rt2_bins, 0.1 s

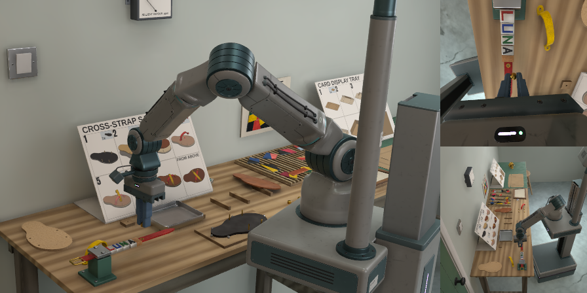R 473 233 106, 1 1 -100, 99 -15 0, 12. Base. Camera -522 1420 837, 51 -80 -32, -83 -55 4

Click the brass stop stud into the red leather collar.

0 127 129 125 128 127 126 255 128 128 128
